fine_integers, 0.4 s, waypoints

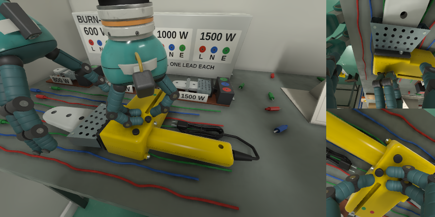R 359 95 72, 4 -4 -100, -53 84 -5, 15, tips 0 -17 129, 12 16 130, -12 15 130. L 320 197 111, 1 -42 -91, 100 4 -1, 126, tips 0 75 145, 12 -74 147, -12 -74 147. Base. Head 14 40. Camera 191 20 248, 75 18 -64, 23 -97 0
35944,9461,7213,-8666,29864,-710,1531,0,-1719,12909,1152,1577,13045,-1151,1467,13002,31972,19733,11146,19388,20209,-4450,12610,0,7521,14533,1152,-7396,14687,-1152,-7373,14680,0,0,0,2371,6970

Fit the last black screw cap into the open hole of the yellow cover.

35987,9215,7205,-8666,29864,-710,1515,0,-1709,12911,1151,1670,13055,-1152,1498,13018,31972,19733,11141,19388,20210,-4451,12610,0,7425,14591,1152,-7409,14718,-1151,-7411,14666,4,1,2,2365,6969
